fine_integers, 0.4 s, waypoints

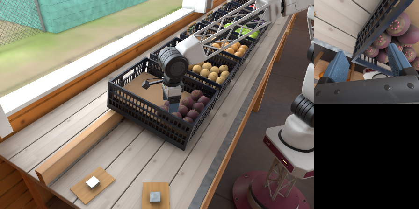R 846 39 256, 0 -5 -100, -2 -100 5, 76. Camera 1093 799 824, -20 -79 -58, -97 24 0
84630,3888,25629,30915,-235,-44,7605

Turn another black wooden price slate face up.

90555,15550,20762,31113,-1908,-20,7605
